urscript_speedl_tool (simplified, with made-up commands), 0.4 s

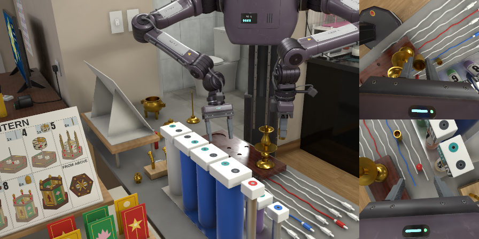R 121 579 1167, 7 91 -41, -98 0 -17, 68. L 328 533 1093, -1 100 -1, -18 -1 -98, 28. Base. Camera 733, -2 39 92, 100 5 0

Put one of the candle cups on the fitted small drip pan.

right: speedl(in_tool([0.000, 0.000, 0.000, 0.00, 0.00, 0.00]), a=5)
right: rq_move(98)
left: speedl(in_tool([-0.045, -0.043, -0.117, 0.00, 0.00, -1.44]), a=5)
left: rq_move(255)
set_base([0.000, 0.000, 0.000])
